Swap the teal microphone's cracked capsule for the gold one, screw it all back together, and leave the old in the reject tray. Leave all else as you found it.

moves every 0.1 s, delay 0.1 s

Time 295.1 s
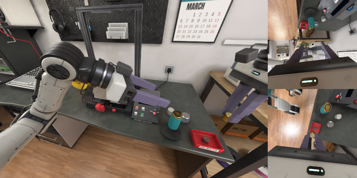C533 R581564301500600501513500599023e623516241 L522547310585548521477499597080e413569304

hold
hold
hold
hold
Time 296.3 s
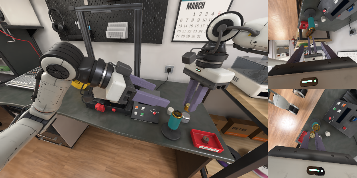C533 R554568317500600499480501598023e606513262 L522547310585548521477500597080e413569304

R491517506
R496517503500499500500
R498510501
hold
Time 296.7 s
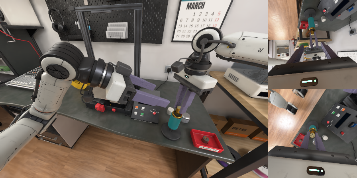C533 R550575319500600500476500597023e602516266 L522547310585548520477500597080e413569304

hold
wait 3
R501499501
hold
R500500500
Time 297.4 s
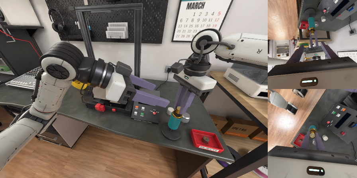C533 R550575320500600500476500597023e602516266 L522547310585548520477500597080e413569304

hold
hold
R499502500
R499504500
R500507500500499500500
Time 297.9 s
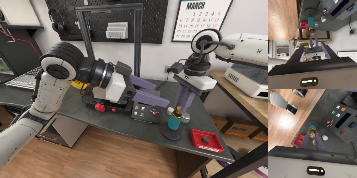C533 R550575320500600500476500597023e602516266 L522547310585548520477500597080e413569304

R500509500
R500506500
R500502500
hold
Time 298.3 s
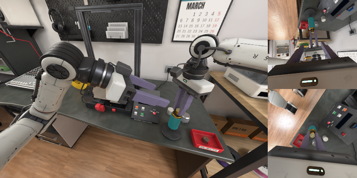C533 R550578320500600500475500597023e603517267 L522547310585548520477500597080e413569304

hold
R500501500500500500515
hold
hold
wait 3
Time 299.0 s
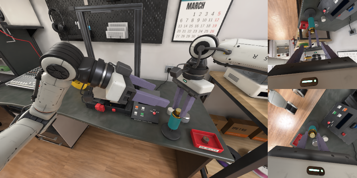C533 R550579320500600500475500597038e603517267 L522547310585548520477500597080e413569304

R500496500
R500488500
R501478506500499500503
R504468515500498500500
